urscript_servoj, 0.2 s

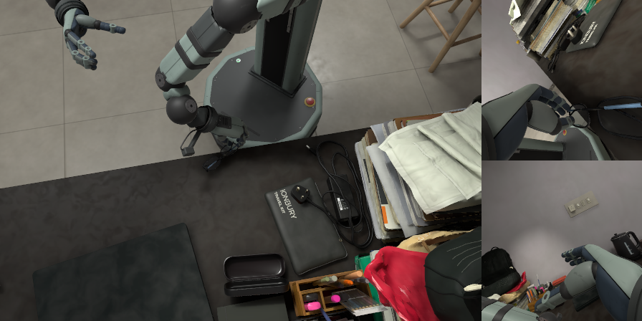R joints 118 45 29 101 -54 -13 -1, 527 -77 321, -19 98 -5, 93 20 30, 81, tips 13 -10 103, 18 89 104, 3 90 105, -11 90 102. L joints 104 -18 20 70 71 -56 100, 448 167 10, -6 9 -99, 59 -80 -11, 11, tips 12 -27 104, 18 -50 105, 4 -51 105, -10 -51 102. Torso joints 650. Camera 782 417 937, -30 -21 -93, -57 82 0
servoj([2.0647, 0.7782, 0.5144, 1.7550, -0.9407, -0.2309, -0.0117]) # right
rq_move(0) # right
set_thumb([0.013, -0.010, 0.103]) # right
set_index([0.018, 0.089, 0.104]) # right
set_middle([0.003, 0.090, 0.105]) # right
set_ring([-0.011, 0.090, 0.102]) # right
servoj([1.8167, -0.3161, 0.3407, 1.2148, 1.2370, -0.9759, 1.7414]) # left
rq_move(221) # left
set_thumb([0.012, -0.027, 0.104]) # left
set_index([0.018, -0.050, 0.105]) # left
set_middle([0.004, -0.051, 0.105]) # left
set_ring([-0.010, -0.051, 0.102]) # left
set_torso([0.650])

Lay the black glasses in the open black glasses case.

servoj([1.8210, -0.3172, 0.3374, 1.2136, 1.2382, -0.9806, 1.7361]) # left
rq_move(234) # left
set_thumb([0.013, -0.030, 0.103]) # left
set_index([0.018, -0.048, 0.104]) # left
